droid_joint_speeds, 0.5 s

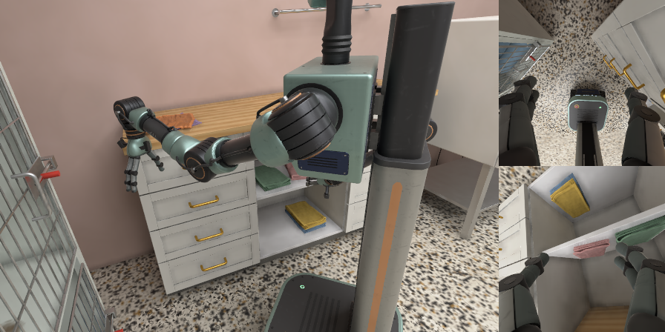R joints -61 19 118 -53 -56 32, 152 -463 560, 39 -69 -61, 92 37 17, 100, tips 0 -59 146, 12 58 147, -12 58 147. L joints 57 -16 57 -10 -115 100, 639 92 809, 0 0 -100, 0 -100 0, 126, tips 0 75 145, 12 -74 147, -12 -74 147. Torso joints 528. Camera -54 730 1249, 39 -81 -44, -91 -40 -7

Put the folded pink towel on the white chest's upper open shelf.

done
